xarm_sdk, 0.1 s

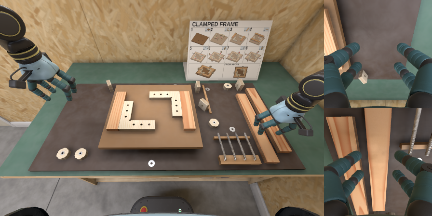R 381 -404 79, 0 0 -100, 2 100 0, 50, tips 19 -33 132, 19 33 131, -19 33 131, -19 -33 131. L 449 347 196, 0 0 -100, 0 100 0, 57, tips 19 37 131, 19 -36 131, -19 -37 131, -19 36 131. Base. Head 0 52. Camera 128 0 528, 61 0 -79, 0 -100 0
right.set_servo_cartesian([381.3, -403.7, 78.7, -179.9, -0.1, 179.0])
right.set_gripper_position(382)
right.move_thumb(18.6, -33.2, 131.6)
right.move_index(18.6, 33.3, 131.0)
right.move_middle(-18.6, 33.5, 131.2)
right.move_ring(-18.6, -33.3, 131.4)
left.set_servo_cartesian([448.5, 347.0, 196.5, 180.0, 0.0, 179.9])
left.set_gripper_position(432)
left.move_thumb(18.6, 36.9, 131.2)
left.move_index(18.6, -36.1, 130.9)
left.move_middle(-18.6, -36.6, 131.0)
left.move_ring(-18.6, 36.4, 130.8)
base.move(0.0, 0.0, 0.0)
head.move(0.0, 52.0)

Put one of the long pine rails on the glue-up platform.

right.set_servo_cartesian([380.3, -403.8, 54.2, -179.9, -0.1, 179.0])
right.set_gripper_position(386)
right.move_thumb(18.6, -33.4, 131.6)
right.move_index(18.6, 33.2, 131.4)
right.move_middle(-18.6, 33.4, 131.5)
right.move_ring(-18.6, -33.2, 131.7)
left.set_servo_cartesian([448.7, 347.0, 196.3, 179.9, 0.0, 179.9])
left.set_gripper_position(437)
left.move_index(18.6, -36.3, 130.9)
left.move_middle(-18.6, -37.3, 131.0)
